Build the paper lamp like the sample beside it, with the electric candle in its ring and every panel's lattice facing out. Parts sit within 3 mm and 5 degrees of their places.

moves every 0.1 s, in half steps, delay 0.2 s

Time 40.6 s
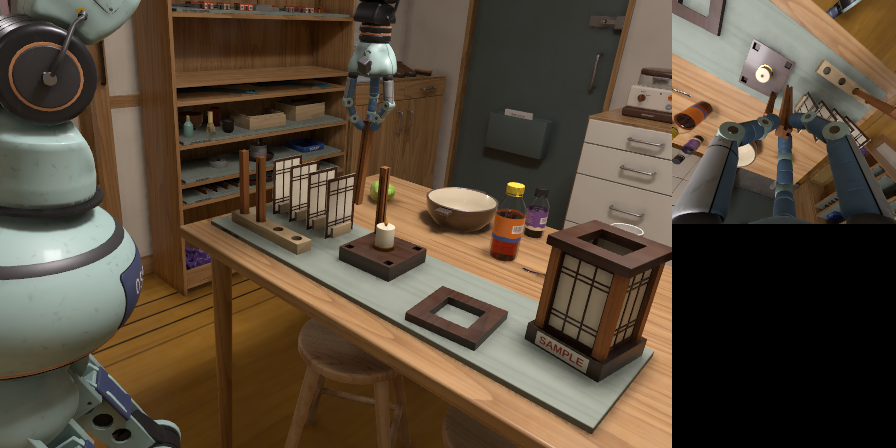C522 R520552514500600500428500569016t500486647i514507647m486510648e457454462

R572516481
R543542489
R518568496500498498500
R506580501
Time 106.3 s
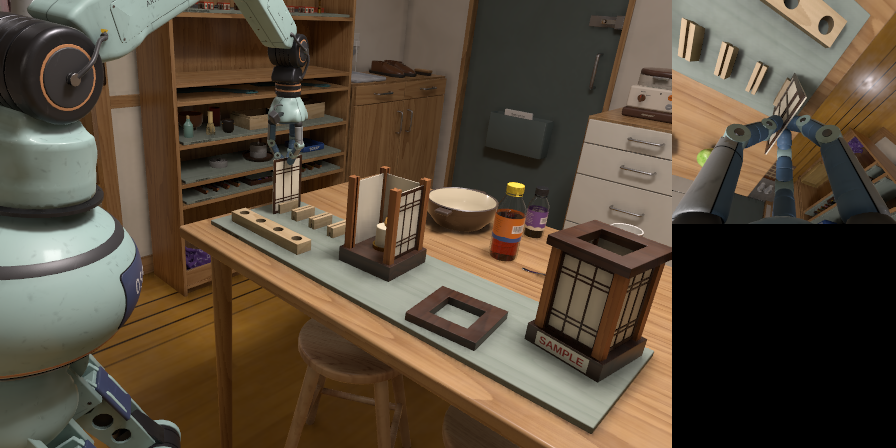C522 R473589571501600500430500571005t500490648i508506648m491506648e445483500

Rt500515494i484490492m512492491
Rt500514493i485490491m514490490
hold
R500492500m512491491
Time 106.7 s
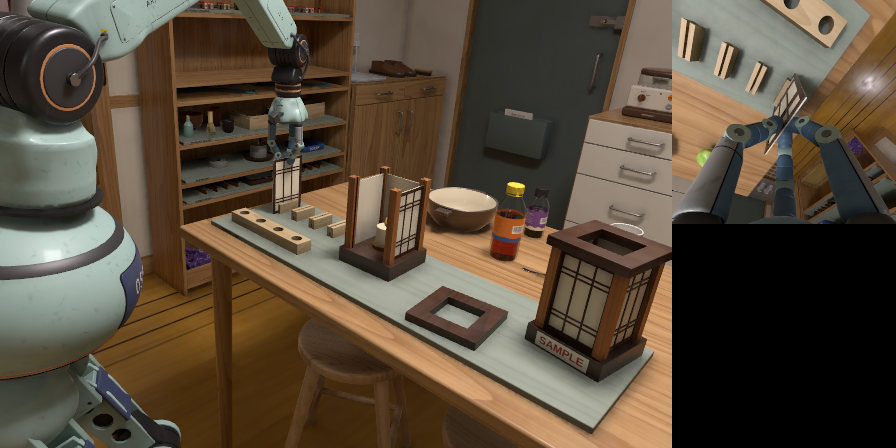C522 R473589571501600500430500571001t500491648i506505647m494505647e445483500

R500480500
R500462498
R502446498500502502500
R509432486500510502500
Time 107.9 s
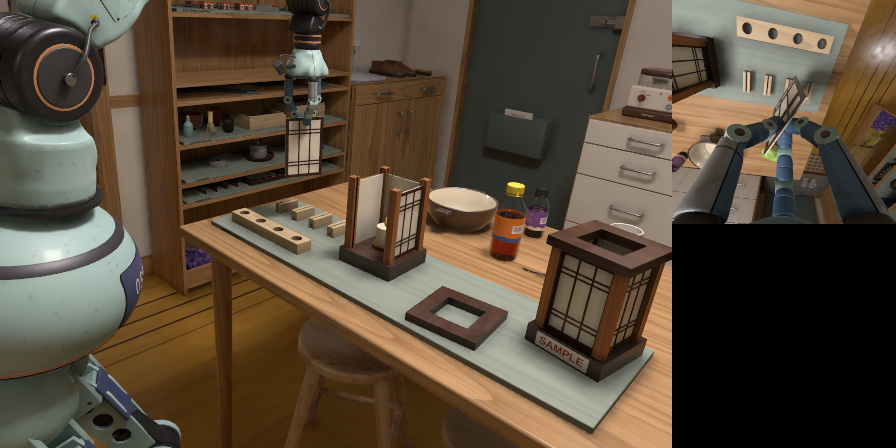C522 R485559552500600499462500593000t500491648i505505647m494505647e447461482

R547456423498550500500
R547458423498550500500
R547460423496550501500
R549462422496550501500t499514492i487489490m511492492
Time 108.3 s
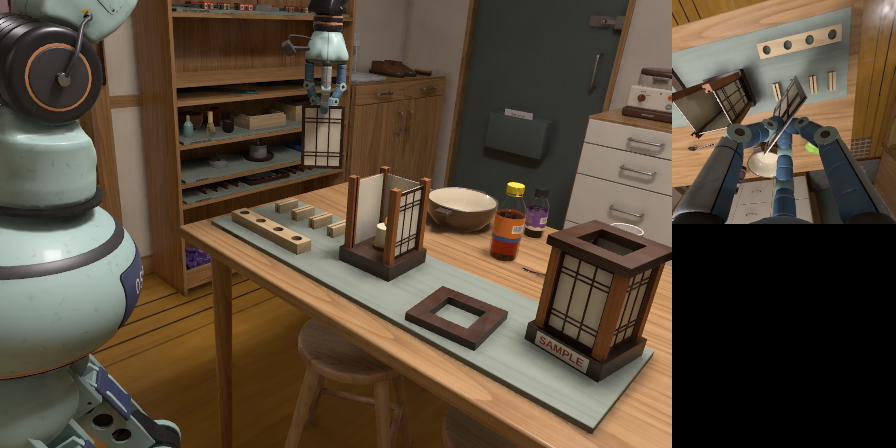C522 R496549535499600499499501600000t500491648i505505647m494505647e449454471

R551464422498548498500
R552466418498546498500
R551470414496544501500t499513493
R551480414496538501500t499514493m513491491
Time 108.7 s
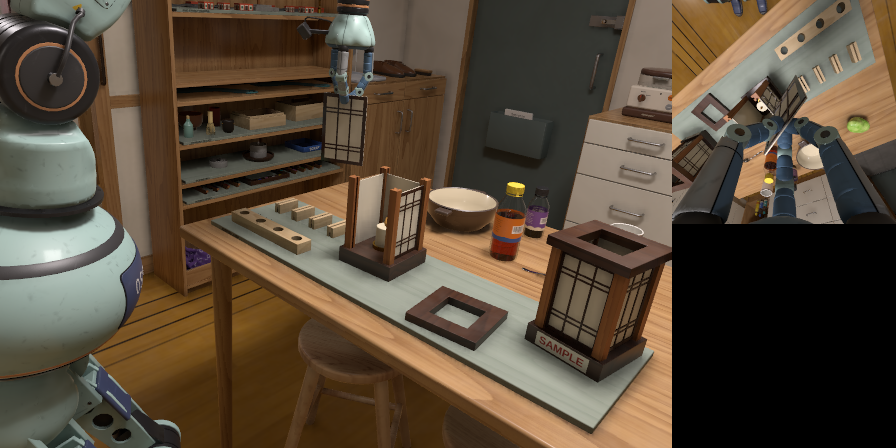C522 R507541518498600498536502593000t500491647i505505647m493505647e450449461

R549496422498532498500t499514493
R537512441498524498500t499514492
R522524467498514498500t499514492
R508522488t499514492
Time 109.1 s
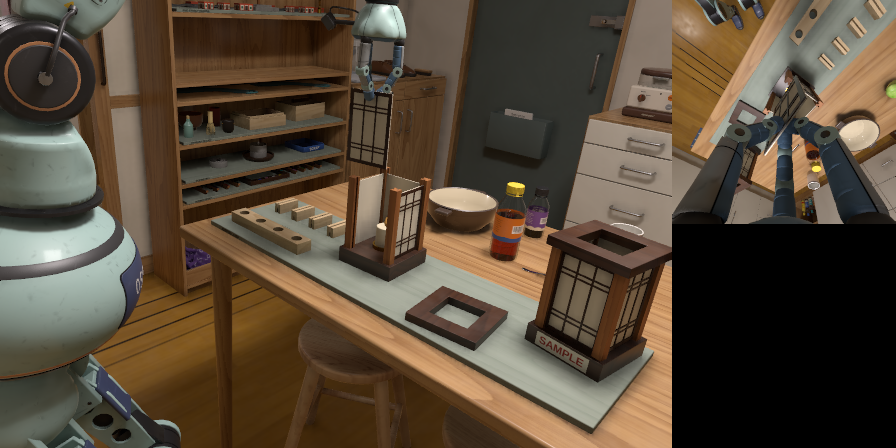C522 R518537500497600497561504579000t500491647i505505647m493505647e453447453

R502510498500502500500t499514492i488488490
R500502500t499514493
Rt499514493
Rt499514492
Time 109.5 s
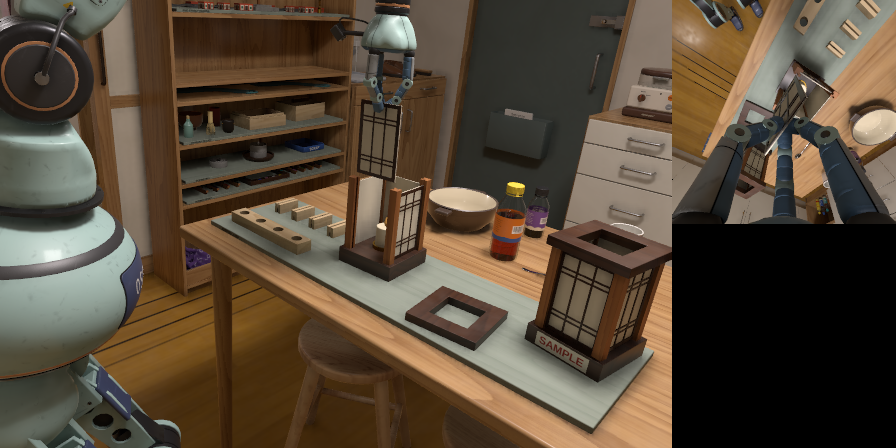C522 R521540496497600497566504575000t500491647i505505647m493505647e455448452

Rt499514492
Rt499514492
Rt499514492
Rt499514493
Rt499514493i488487491
Rt499514493
Rt499514492i489487491
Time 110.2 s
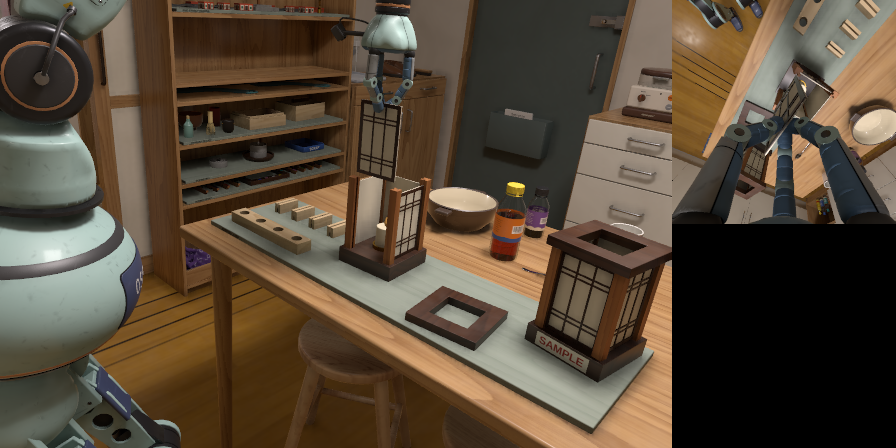C522 R521540496497600497567504574000t500491647i505505647m493505646e455448452

Rt500513493i486490490
R500502500
R500506500502498502500
R502510502
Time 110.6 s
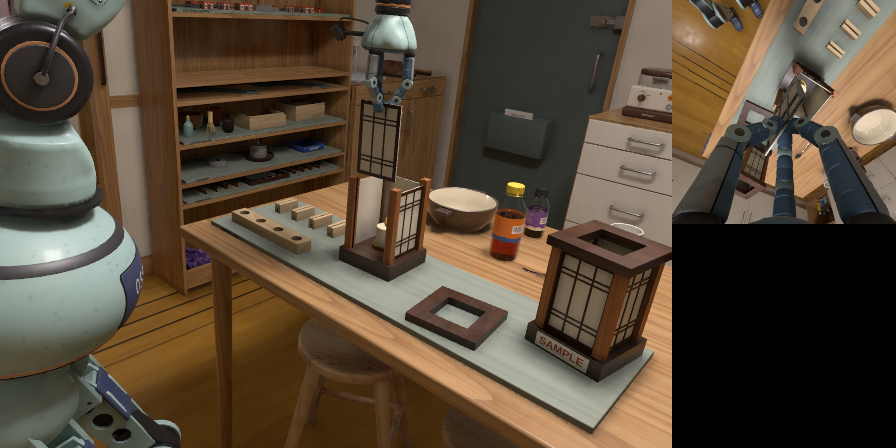C522 R521540496497600497567504574000t500491647i505505647m494505646e455448452

R502512500
R500512500
R500510500
R500510500
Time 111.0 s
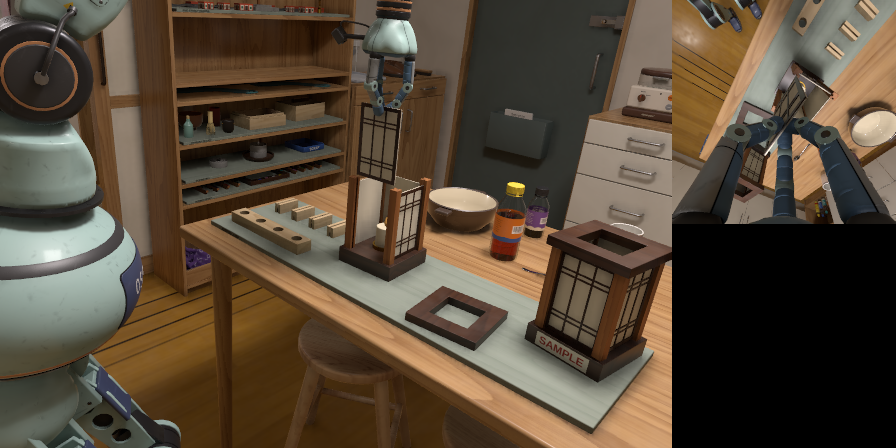C522 R521542496496600498566504575000t500491647i505505647m493505646e456449452

R500510500
R500512500
R500516500
R500514500
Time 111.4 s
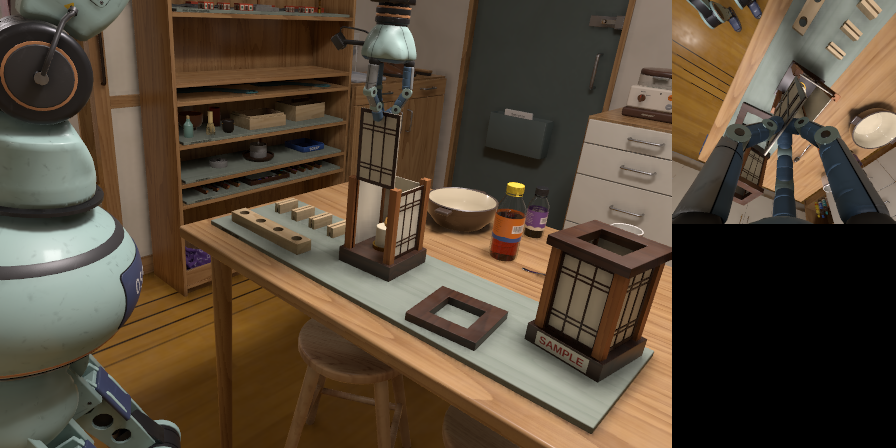C522 R521545496496600498566504575000t500491647i505505647m493505646e456449453

hold
hold
hold
R500510500
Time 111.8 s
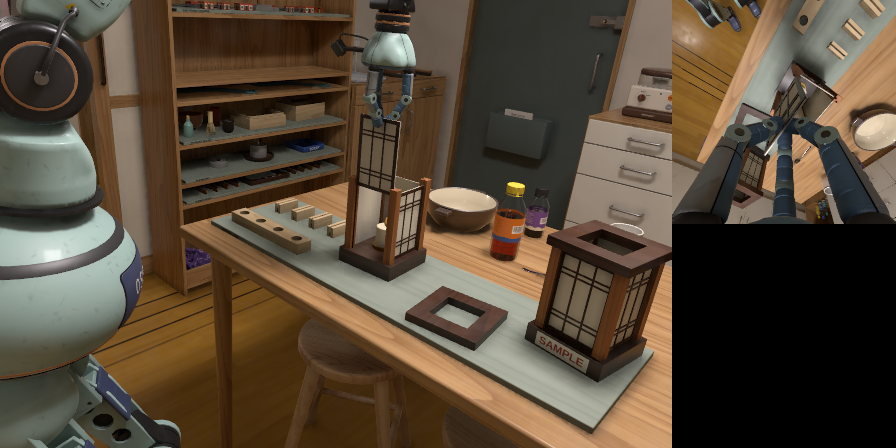C522 R521547496496600498566504575000t500491647i505505647m493505646e457450453

R500526500
R502548500502500500500
R502564500
R500574500
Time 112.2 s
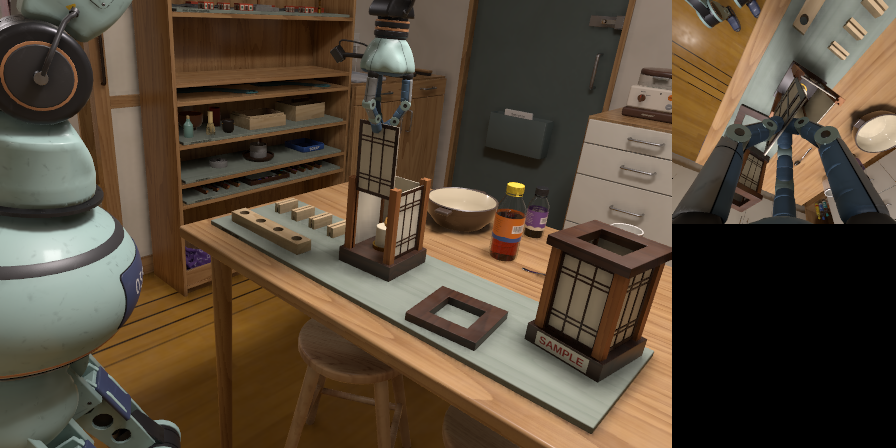C522 R521551496496600498566504575000t500491647i505505647m493505646e458450454

R500576500i487489491
R500578500500498500500
R500574500
R500566500500500500500
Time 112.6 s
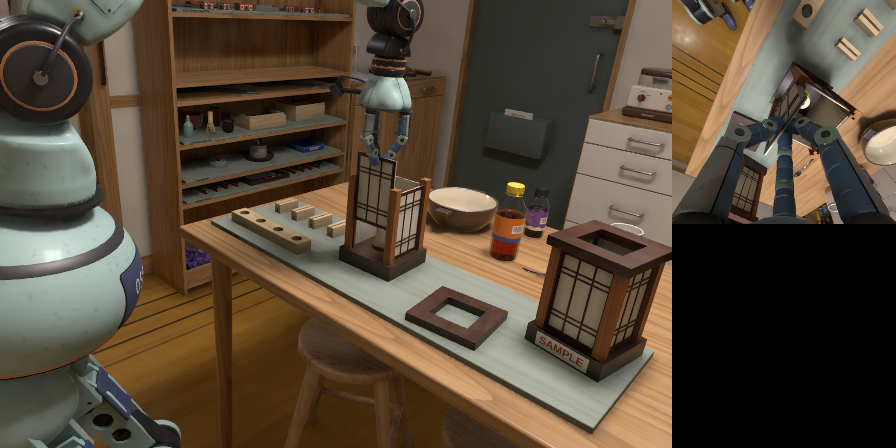C522 R521565496496600499566504575000t500491647i505505647m493505646e462455456

R500552500
R500534500
R500520500
hold
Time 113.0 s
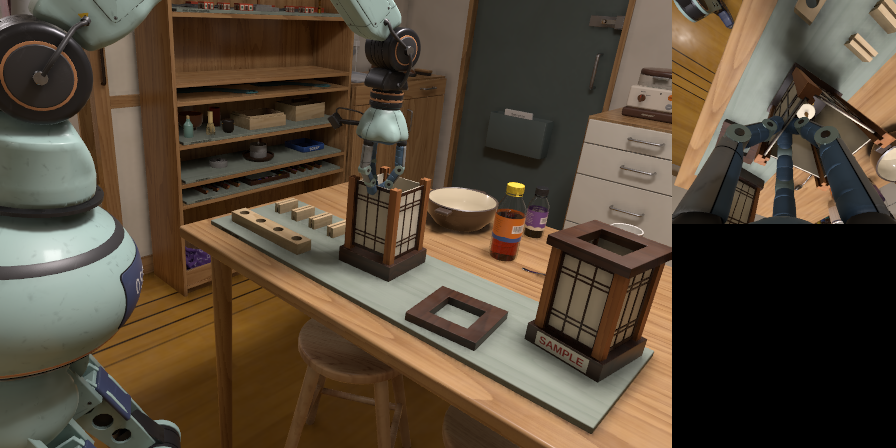C522 R521579496496600498566504575000t500491647i505505647m493505646e468462460

hold
Rt500507497i494494496m507495496
Rt500500501i499500500m501500500
Rt500498500i502501500m498501500
Rt500496500i504502500m496502500
R500502500t500491498i510505499m492504499
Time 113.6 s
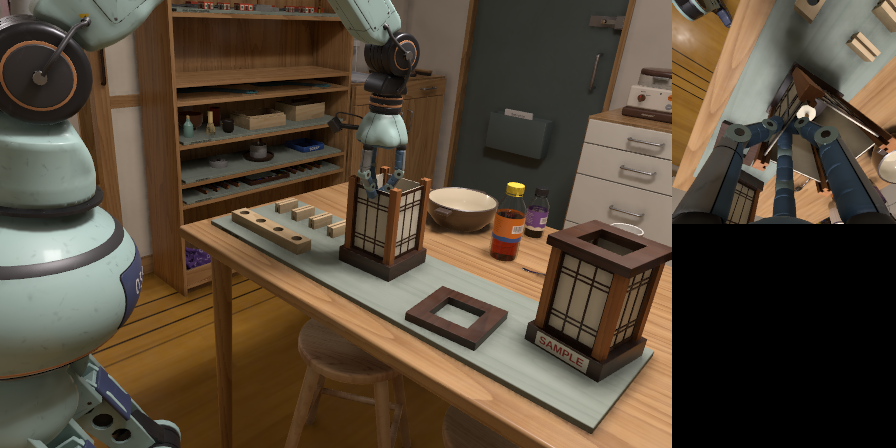C522 R521581496496600498566504575001t500490648i505505647m493505647e468463460

Rt500479498i521510499m482510500
Rt500477499i523511500m479511500
hold
hold
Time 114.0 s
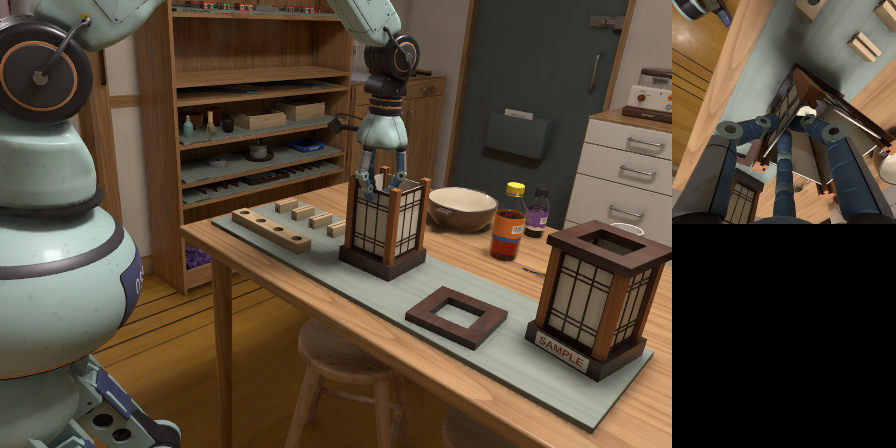C522 R521582496496600498566504575020t500481647i514510646m486509646e468463460

Rt500498500
hold
hold
R500494500
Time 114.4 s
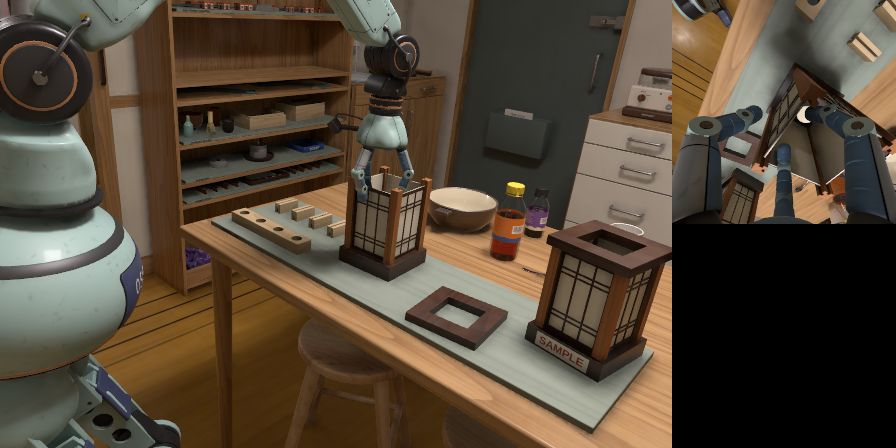C522 R521582496496600498566504575056t500464647i531518647m470518646e468463460

R500480500
R500464500
R502448498500498500500
R517448484500494500500
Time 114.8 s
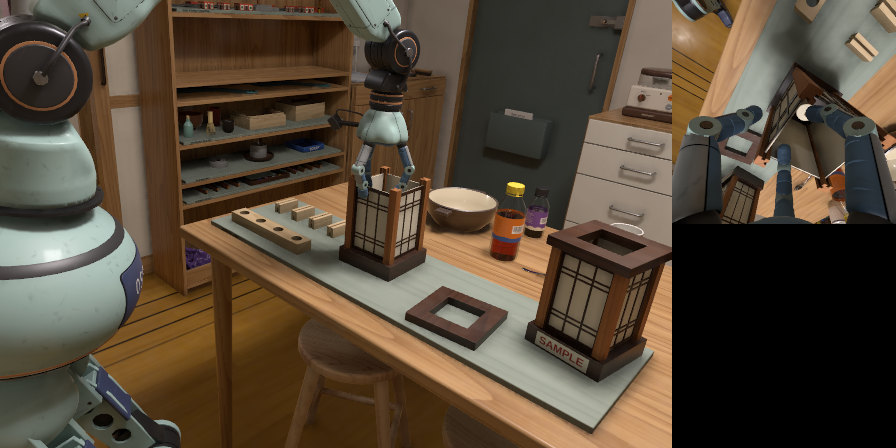C522 R521579496496600498566504575057t500464647i531518647m469518646e468462460

R540464465500486500500
R561484448500476500500
R576498435502468500500
R583514429502464500500
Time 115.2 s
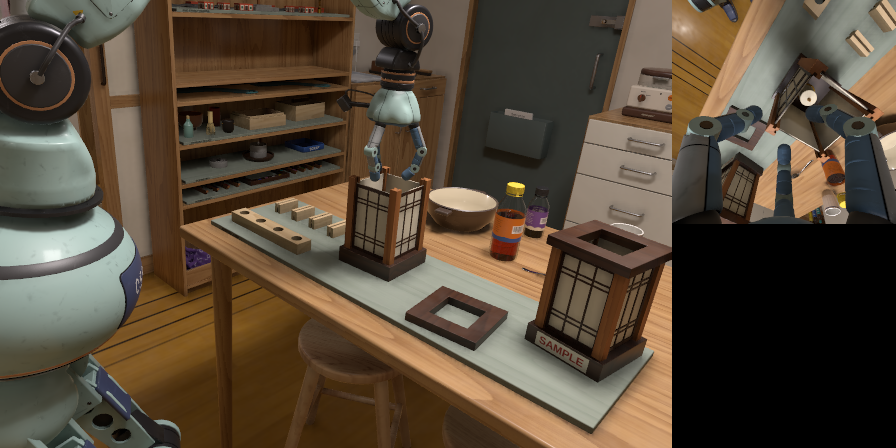C522 R527570491497600499560503580057t500464647i531518647m469518646e466458456

R579530430502460500500
R571548440500458498500
R559568451499458496500
R545588462501458496500
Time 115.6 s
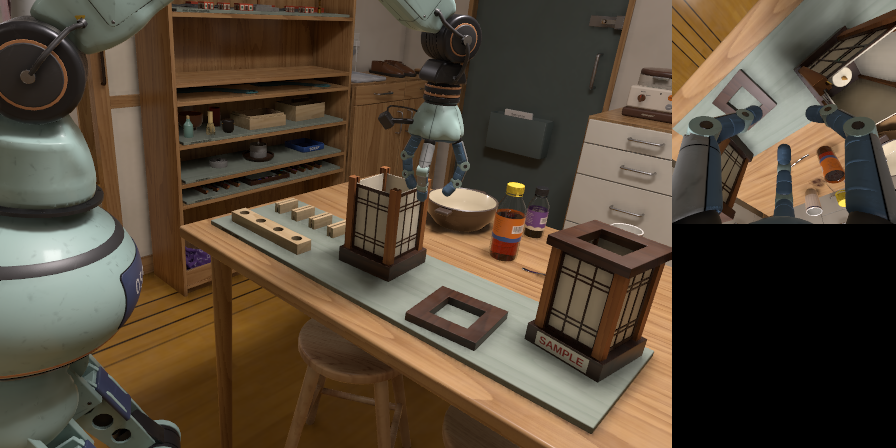C522 R545574476497600500535501594057t500464647i531518647m469518646e475465450

R531598473502458498500
R521602481500462498500
R512600489500470498500
R507584496502478498500
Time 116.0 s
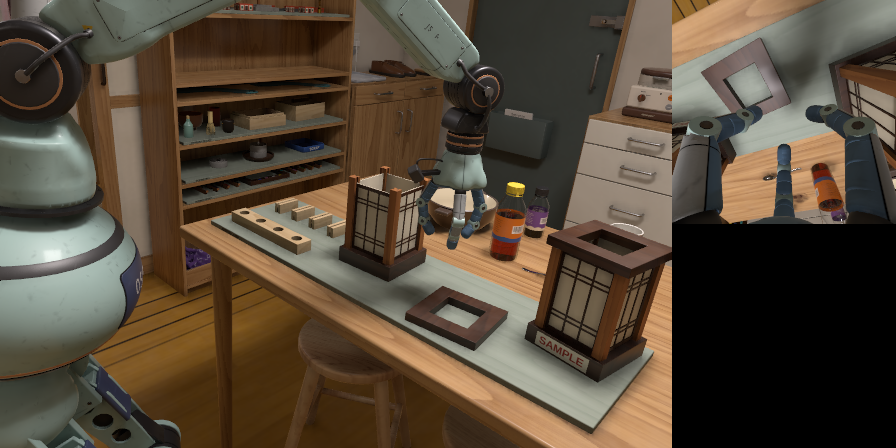C522 R553590469498600500508500600057t500464647i531518647m469518646e485479448

R502558500502486498500
R500530500
R500510500500498498500
R500502500
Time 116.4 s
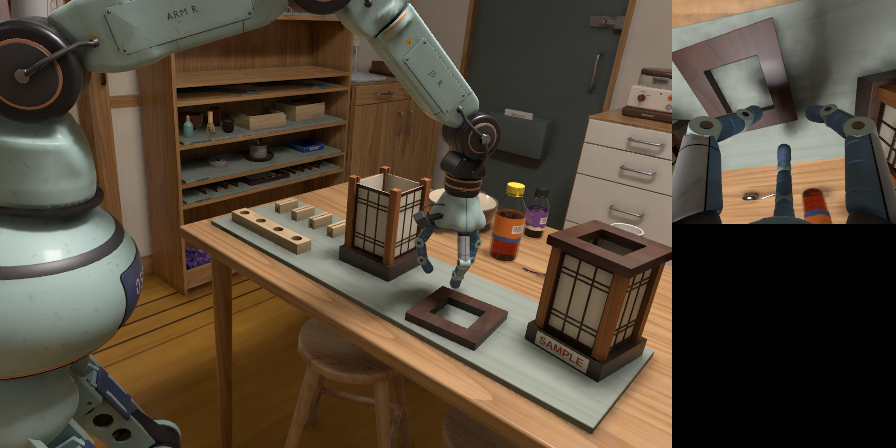C522 R555609468499600500490500599057t500464647i531518647m469518646e491491448

hold
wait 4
R500508500
R500518500500502500500
R502530500
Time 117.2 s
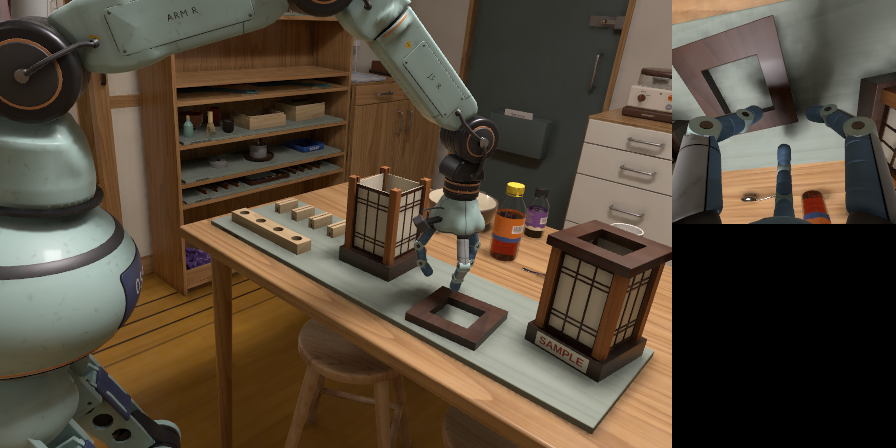C522 R555610468500600500489500599057t500464647i531518647m469518646e491491449

R502536500
R500534500
R500524500
R500512500
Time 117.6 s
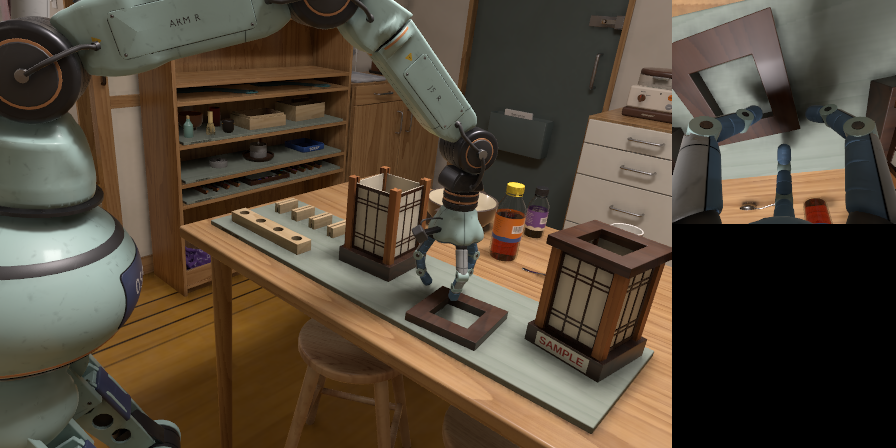C522 R555616468500600500490500600057t500464647i531518647m469518646e492496449

hold
hold
Rt500505500i496497500m504497500
hold
Rt500505500i496497500
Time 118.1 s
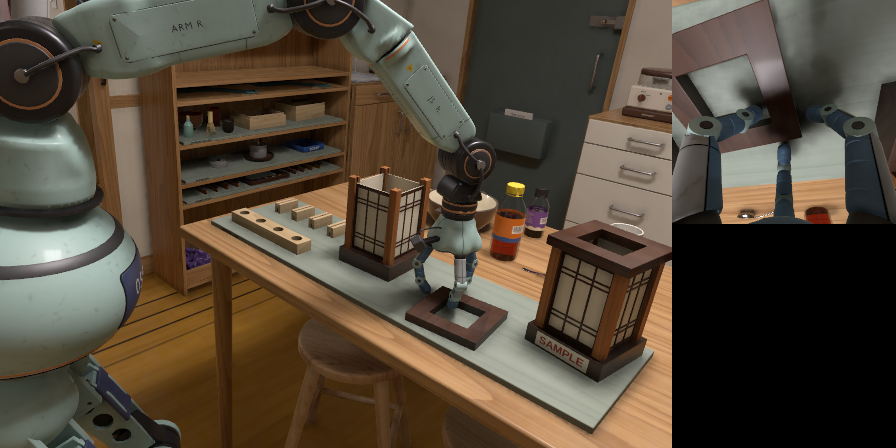C522 R556619468500600500490500600057t500464647i531518647m469518646e493498449

Rt500505500i495498500m504498500
Rt500505500i495498500m504498500
Rt500505500i495498500m504498500
Rt500505500i496497500m504498500
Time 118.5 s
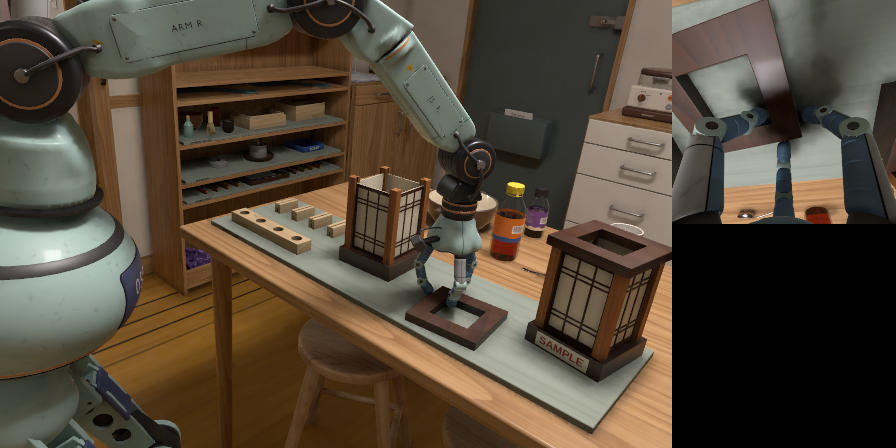C522 R556619468500600500490500600046t500470647i527515647m473515646e493498449

Rt500505500i496497500m504498500
Rt500505500i496497500m504498500
Rt500505498i494496497m506497498
Rt500514493i481489490m518489491
Rt500523488i470483481m529483482
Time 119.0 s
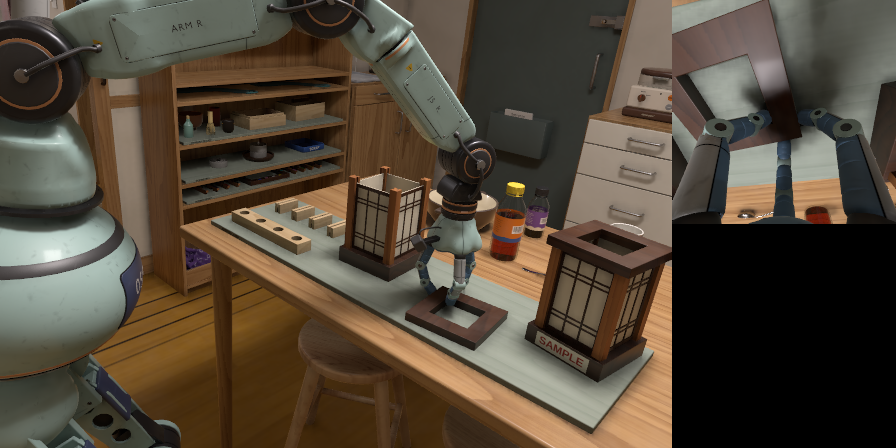C522 R556619468500600500490500600035t500476647i522513647m477513647e493498449

Rt500526486i468481478m531481479
Ri470481479
R500498500m529482480
R500488500i471481480
R500472500
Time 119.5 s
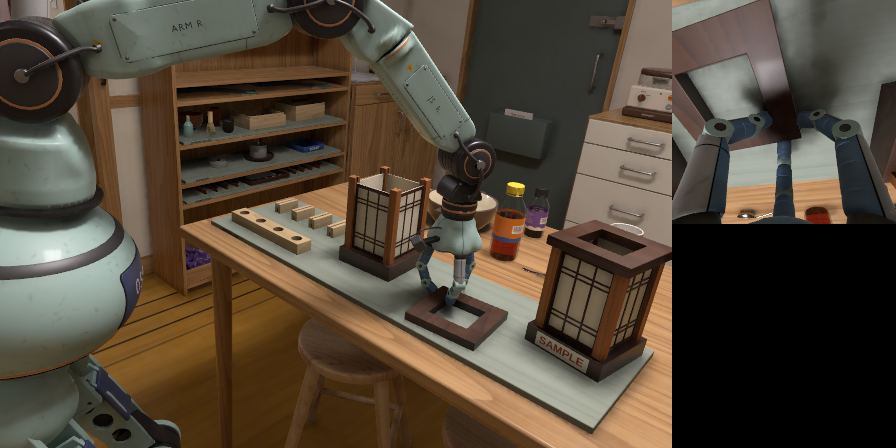C522 R556619468500600500490500600030t500477646i520512646m480512646e493498449

R500448500
R498428502
R495404505498502500500
R490388510
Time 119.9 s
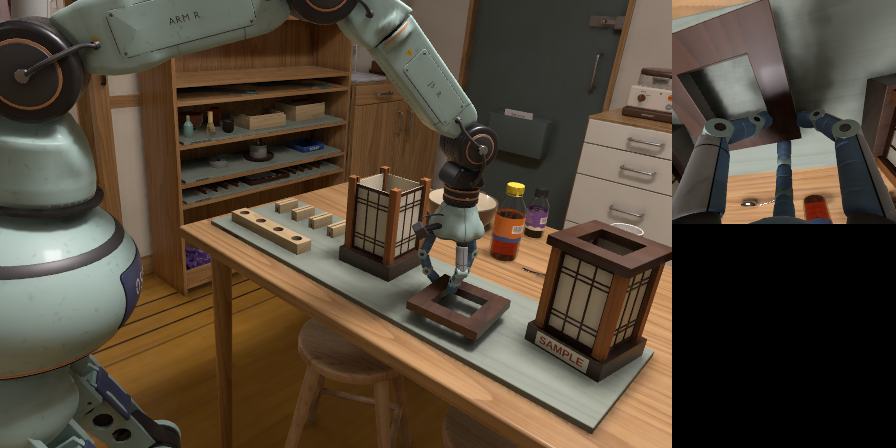C522 R556613468500600500490500600030t500477646i520512646m480512645e492494449

R483382518498502500500
R479386527
R471396539498502500500
R463412547
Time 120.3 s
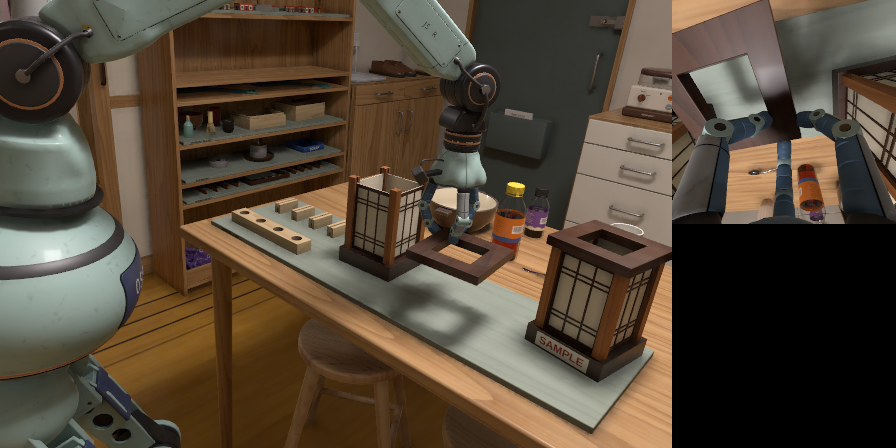C522 R553590470501600499492501600030t500477646i520512646m480512645e485478448

R453432559498502502500
R443454569
R436472583500502500500
R429486591
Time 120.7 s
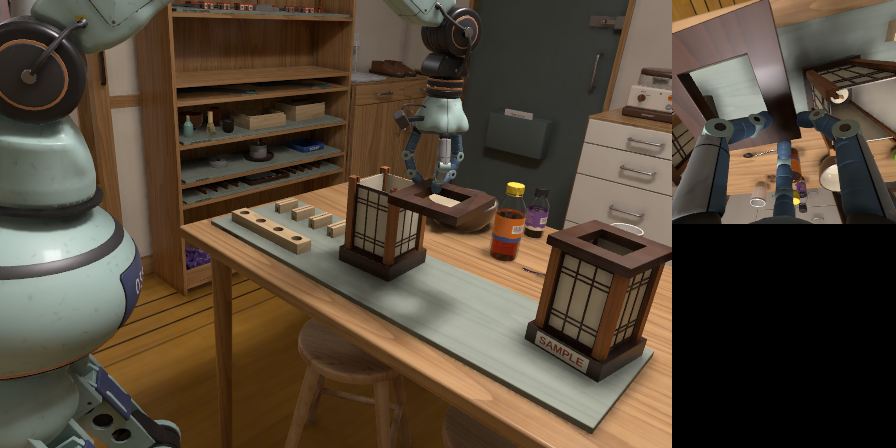C522 R544569482500600499493501600030t500477646i520512646m480512645e475465451

R432498586498502500500
R440504574
R460508551
R478510529
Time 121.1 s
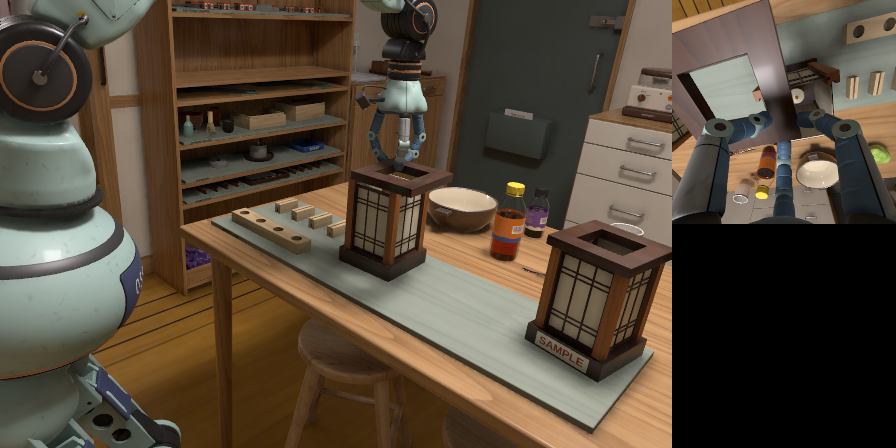C522 R530567498501600498494502600030t500477646i520512646m480512645e467460459

R490508512
Ri472480480m528482481
hold
hold
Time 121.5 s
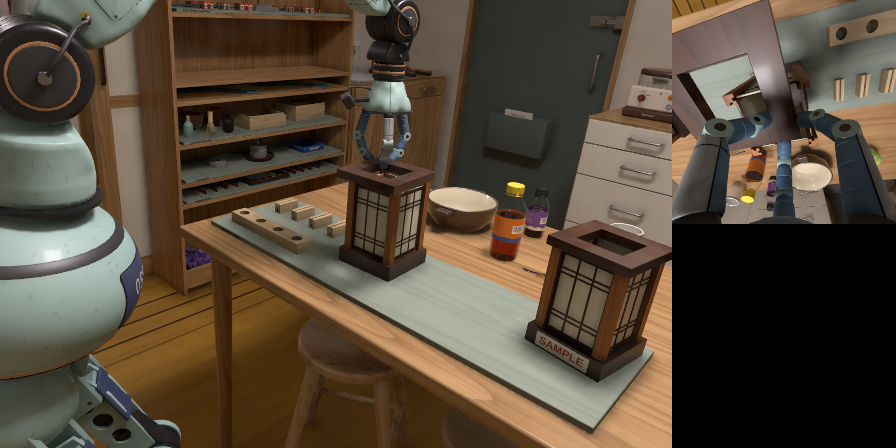C522 R524569506500600497494503600030t500477646i520512646m480512645e465460462

hold
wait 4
R503500514
R508500529
R514502546498502500500
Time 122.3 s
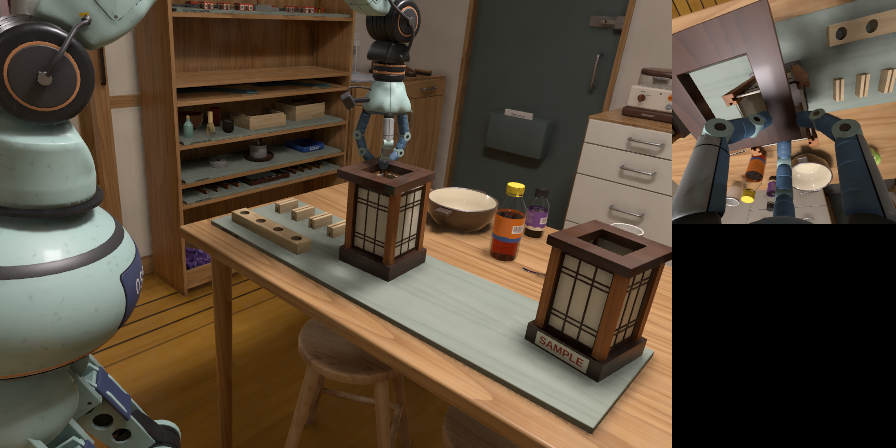C522 R524569506500600498495502600030t500477646i520512646m480512645e465460462

R516502558
R513506552498500500500
R510508539m527481481
R507512525
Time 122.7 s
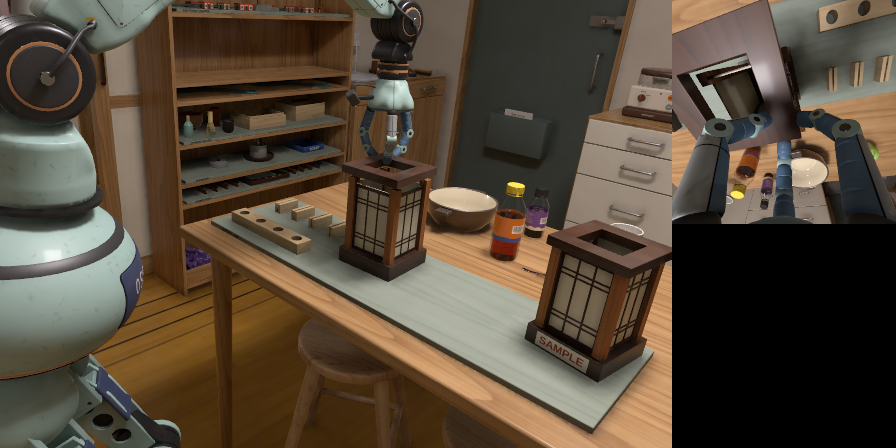C522 R527569516500600497495503600030t500477646i520512646m480512645e467466468

R505514515
R504512507
R500512502
R500510500
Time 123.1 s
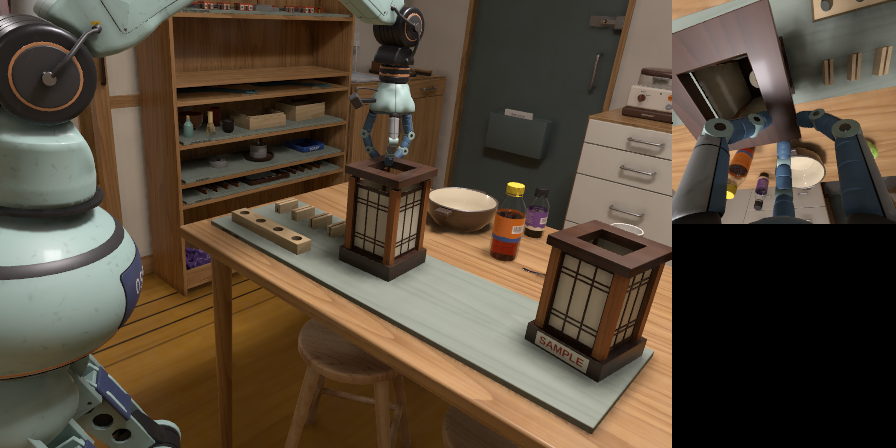C522 R528572521500600496495504600030t500477646i520512646m480512645e469472472

R500512498
R500514498
R500514500
R500510500
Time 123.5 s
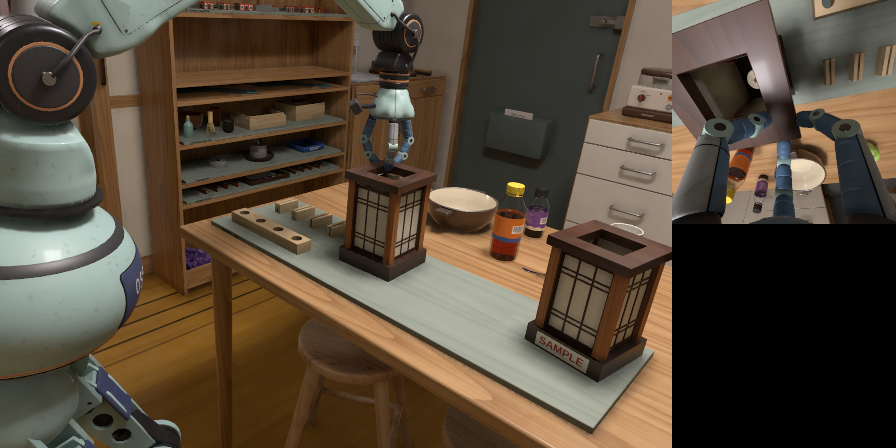C522 R528575521500600497495503600030t500477646i520512646m480511645e469473472

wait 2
Rt500514494i485489492m515490492
Rt500500501i499500500m501500500
Rt500498500i502501500m498501500
Rt500496500i503502500m497502500
Rt500490499i509505500m491505500
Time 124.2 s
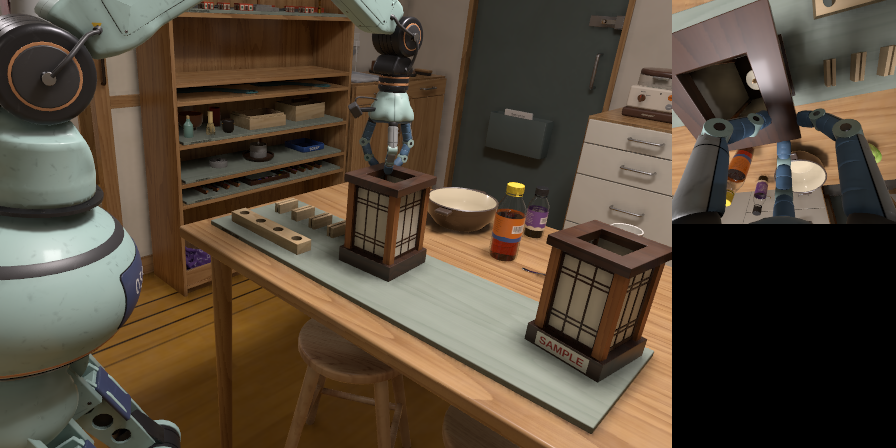C522 R528576521500600497495503600033t500475647i521512646m479512646e470474473

Rt500488499i511506500m489506500
Rt500491500i508504501m493504501
Rt500497501
R500494500
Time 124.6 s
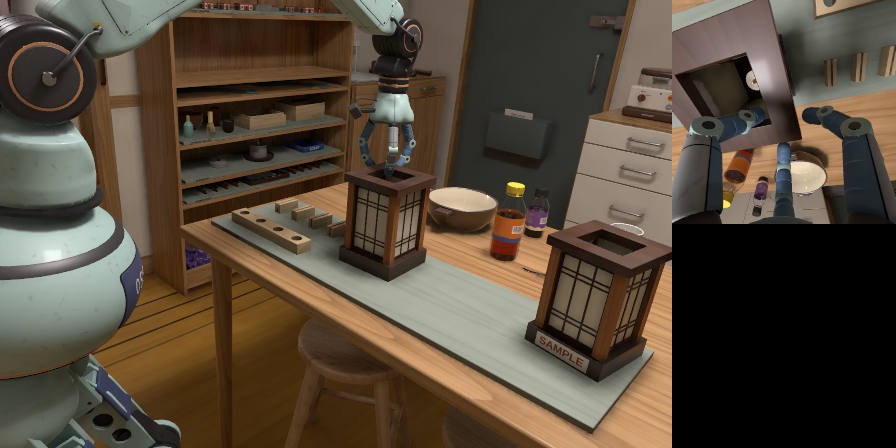C522 R528576521500600496495504600053t500465646i529517646m470517646e470474473

R500484500t500501500
R498466498i499500500
R495448497
R485432489502502500500
